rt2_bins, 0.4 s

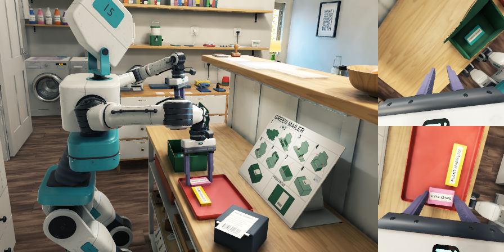R 440 -193 820, 2 -17 -98, -99 -11 0, 82. L 451 267 987, 7 -5 -100, -59 -81 0, 38. Base. Camera 132 -1316 1400, 22 93 -29, 98 -22 3

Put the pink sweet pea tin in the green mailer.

0 128 128 134 128 128 128 119 128 128 128 128 128 128 179 128 128 128
